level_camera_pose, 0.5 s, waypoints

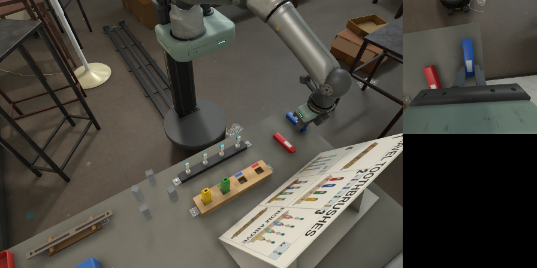R 303 672 555, -10 98 18, 89 0 46, 20. Camera 688, -4 78 62, 100 6 0
R576668389490598518589500546020

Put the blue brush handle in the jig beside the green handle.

R576660389495599509589500546001
